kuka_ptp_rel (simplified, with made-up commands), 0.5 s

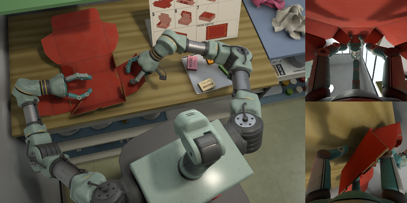R joints 62 40 -65 106 -118 79 136, 505 -68 44, 11 59 -80, 15 78 60, 43, tips 0 -30 147, 25 15 147, -26 15 147. L joints 50 27 -31 58 -102 116 -3, 548 120 74, -19 -95 -23, 87 -5 -49, 53, tips 0 35 146, 29 -17 146, -30 -17 146. Torso joints 338. Base. Camera -37 176 1116, 34 -22 -91, -47 -88 4

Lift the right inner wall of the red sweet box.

R: PTP_REL {A1 11.05, A2 -8.83, A3 -11.84, A4 -5.51, A5 -6.59, A6 15.12, A7 1.69}
R: GRIP(13.5)
R: SET_thumb({thumb_x 0.0, thumb_y 16.4, thumb_z -0.5})
R: SET_index({index_x -14.7, index_y -8.2, index_z -0.7})
R: SET_middle({middle_x 13.5, middle_y -7.6, middle_z -0.3})
L: PTP_REL {A1 -0.05, A2 0.02, A3 0.04, A4 0.14, A5 0.01, A6 -0.05, A7 0.10}
L: GRIP(56.5)
L: SET_index({index_x 1.2, index_y -0.4, index_z -0.2})
SET_base({forward -0.2, left 0.0, turn_left -0.04})
